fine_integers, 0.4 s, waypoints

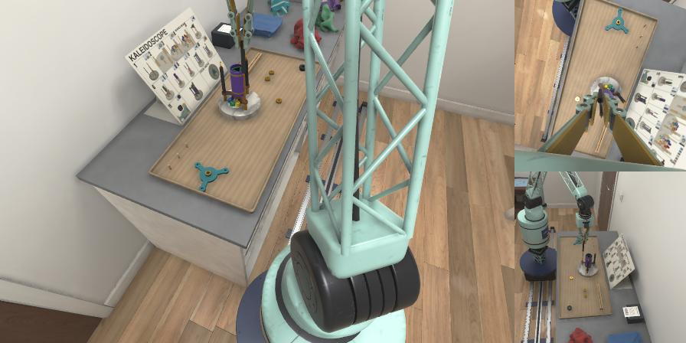R 696 -277 321, 0 0 -100, 77 64 0, 13. Base. Camera 37 166 718, 46 -35 -82, -61 -79 0
69613,-27724,32058,13378,28409,16,1287,0,0,0

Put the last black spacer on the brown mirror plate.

69588,-27714,25191,13388,28383,23,819,11,-11,-1
